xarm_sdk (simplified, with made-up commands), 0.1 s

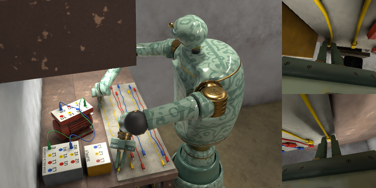R 535 -385 32, 10 -74 -67, 99 12 2, 12. L 456 211 33, 26 71 -66, -94 33 -1, 12. Base. Camera 474 1096 1020, -11 -82 -56, -99 13 0
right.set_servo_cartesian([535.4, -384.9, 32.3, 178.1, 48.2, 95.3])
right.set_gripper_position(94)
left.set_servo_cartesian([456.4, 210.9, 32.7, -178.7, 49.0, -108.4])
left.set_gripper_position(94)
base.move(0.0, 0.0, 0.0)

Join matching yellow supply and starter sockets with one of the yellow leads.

right.set_servo_cartesian([525.0, -363.0, 54.4, 173.4, 43.2, 87.9])
right.set_gripper_position(1)
left.set_servo_cartesian([456.9, 202.5, 60.9, -172.8, 43.9, -100.1])
left.set_gripper_position(0)
